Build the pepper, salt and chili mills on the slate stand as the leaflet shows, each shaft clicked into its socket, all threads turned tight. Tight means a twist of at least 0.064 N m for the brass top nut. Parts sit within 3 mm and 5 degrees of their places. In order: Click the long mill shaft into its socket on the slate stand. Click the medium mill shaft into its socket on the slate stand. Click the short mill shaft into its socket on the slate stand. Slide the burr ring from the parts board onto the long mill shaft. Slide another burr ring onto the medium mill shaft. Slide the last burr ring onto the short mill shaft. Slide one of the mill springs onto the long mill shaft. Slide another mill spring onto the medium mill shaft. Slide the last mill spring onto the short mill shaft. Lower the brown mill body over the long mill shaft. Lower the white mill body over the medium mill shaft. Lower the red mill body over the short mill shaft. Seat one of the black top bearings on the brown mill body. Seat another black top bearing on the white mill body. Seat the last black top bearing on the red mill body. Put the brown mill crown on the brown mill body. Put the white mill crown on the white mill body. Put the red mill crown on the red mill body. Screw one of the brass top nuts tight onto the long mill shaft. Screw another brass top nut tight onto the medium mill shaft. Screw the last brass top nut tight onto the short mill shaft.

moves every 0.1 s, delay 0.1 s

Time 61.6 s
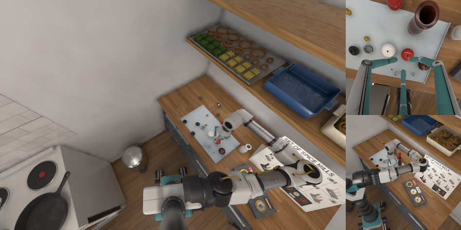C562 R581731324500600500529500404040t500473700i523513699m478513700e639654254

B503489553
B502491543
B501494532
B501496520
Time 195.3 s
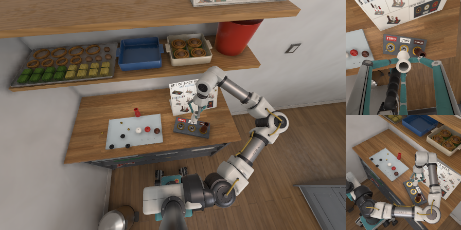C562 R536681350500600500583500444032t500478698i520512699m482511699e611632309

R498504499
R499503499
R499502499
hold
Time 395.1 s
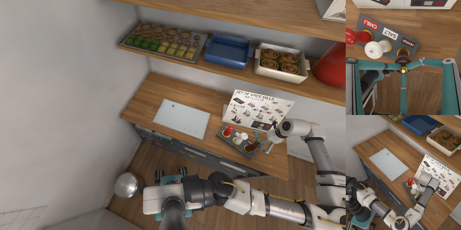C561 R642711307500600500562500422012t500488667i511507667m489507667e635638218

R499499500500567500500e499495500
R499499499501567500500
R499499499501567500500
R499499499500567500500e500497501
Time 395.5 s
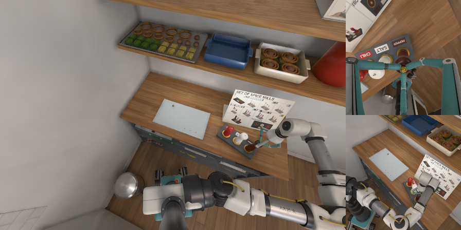C561 R642711307500600500498500400012t500488667i511507667m489507667e635635218

R499499499500568500500
R499499499500568500500
R499499499501568500500
R499500499501567500500e498493501
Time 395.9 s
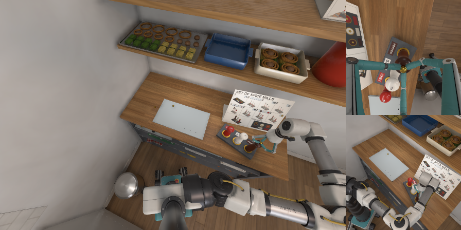C561 R642711307500600500421500438012t500488667i511507667m489507667e635634218

R499500499501565500500
R499500499500557500500
R499499499500547500500e500497502
R499499499500540500500
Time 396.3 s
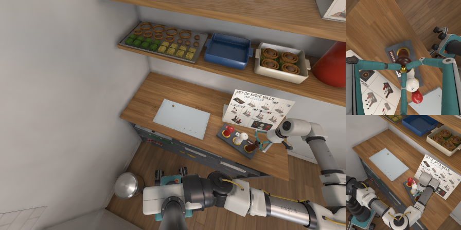C561 R642711307500600500400500506012t500488667i512506667m490508667e634630218

R499499498500536500500t500511494m512489492
R499499498500536500500
R499499498500534500500
R499499499500524500500i484495492m511488492
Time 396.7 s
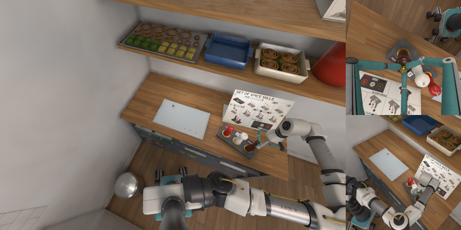C561 R642711307500600500410500543012t500488667i512505667m491508667e634629218

hold
R499499500500504499500
Ri482496491m510488492
hold
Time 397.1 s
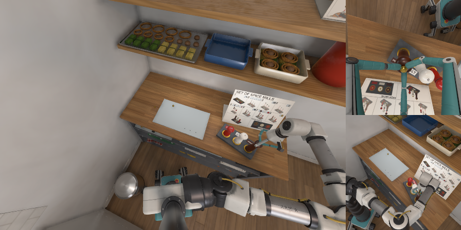C561 R642711307500600500421500561012t500488667i514504667m491507667e633628219

hold
R499500499500505500500
R499500499500509500500i481497491e501504500
hold
R498499499500505500500
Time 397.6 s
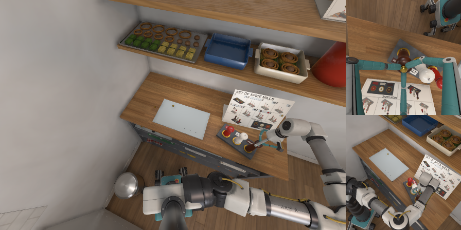C561 R642711307500600500423500564012t500488667i514505667m490506667e633628219

hold
Ri480498490
hold
hold
R499500500500500499500t500505498i490499496m506494497
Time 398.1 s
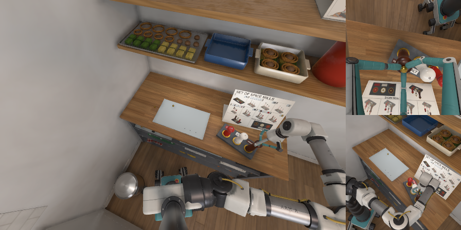C561 R642711307499600500426500567012t500488667i514505667m490506667e633628218

R499500500500499499500t500499500i500499500m501500500
R499500500500498499500i501500500m499500500
Rt500498500i501501500m498501500
R498498499500498500500t500498500i501501500m498501500
R498497499i501501500
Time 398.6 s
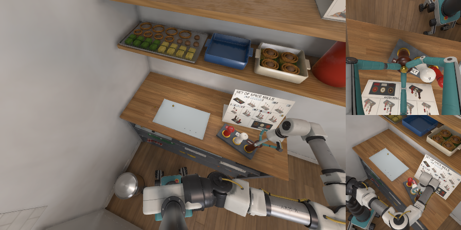C561 R642711307500600500425500566015t500487667i515505667m489507667e633628218

R498500499m499501500
R499505500501499500500
R499509500
R499511499
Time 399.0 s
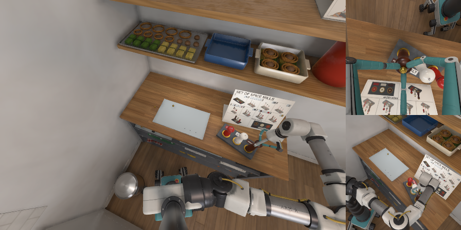C561 R642711307500600500424500565018t500485667i516506667m487508666e633628218

R499515499i499500501
R499518500499500500500m500500502
R499518500i498501502m500499502
Rt500502500i495499500m503497500
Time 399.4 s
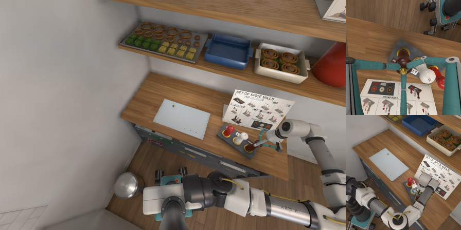C561 R643712308500600501423500564018t500486664i516507664m488508664e634628219

Rt500506499i490497498m508495498
Rt500510497i486494496m512492496
Rt500511496i484493495m514491495
Rt500509498i489495497m513492496
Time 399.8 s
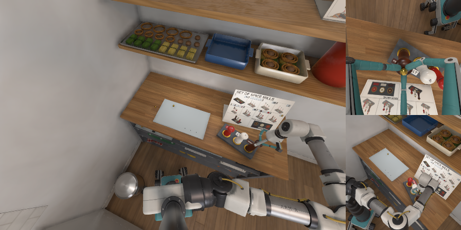C561 R644712308501600501424500564012t500488661i511505662m489508662e635628220

Rt500506499i492496498m510493498
R498511501t500502500i496498500m505497500
R498506500t500499500i500500501m500500501
R498501500
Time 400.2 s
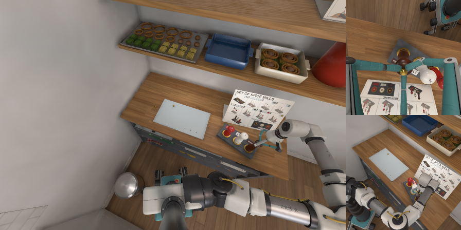C561 R644713308500600501424500565012t500489660i511505661m489508661e635628220

R499496500t500498501i501501501m499501501
R498491500t500498501i502502501m498501501
R498486500t500497500i503502501m497502501
R498481500i503502500
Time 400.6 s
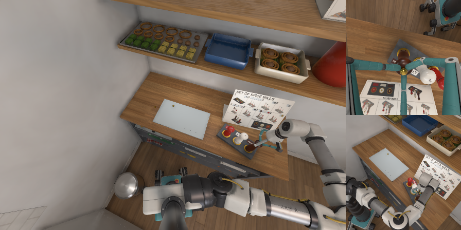C561 R643712307500600500423500564016t500486661i513506662m487509662e634628219

R498479500t500499500
R498483500t500497503i503503502m497501502e501502500
Rt500495505i504503504m496501504
Rt500494505i504503504m496501504
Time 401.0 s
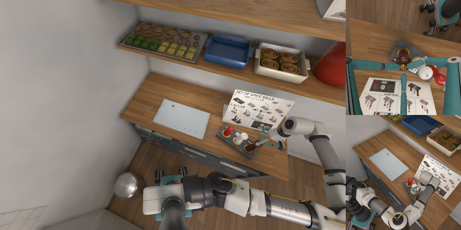C561 R642706307500600500423500564023t500483662i516508662m484510663e633627218

R499498499
Ri501501501
Rt500499501i501501501m499501501
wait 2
R499499500500479500500t500503500i498499500m502499500
